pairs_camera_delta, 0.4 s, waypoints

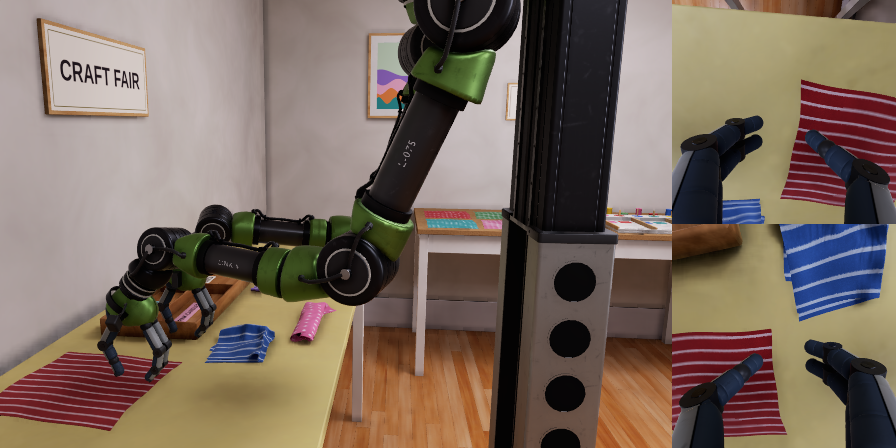R -321 222 1191, -1 98 18, 98 5 -19, 46, tips 0 -32 146, 12 31 147, -12 31 147. L -358 259 988, -1 98 19, -99 -3 13, 46, tips 0 32 145, 12 -31 147, -12 -31 147. Base. Camera 1326, 1 -98 -18

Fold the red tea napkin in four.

R: position x=-6 y=+3 z=+6 rotation rx=-0.3 ry=+0.1 rz=-0.3 grip=+1 thumb thumb_x=+0 thumb_y=-1 thumb_z=+0 index index_x=+0 index_y=+1 index_z=-1 middle middle_x=+0 middle_y=+1 middle_z=+0 | L: position x=-5 y=+2 z=+6 rotation rx=-0.2 ry=-0.3 rz=-0.2 grip=+1 index index_x=+0 index_y=+0 index_z=+0 middle middle_x=+0 middle_y=-1 middle_z=-1 | base forward=+1 left=-1 turn_left=+0.0
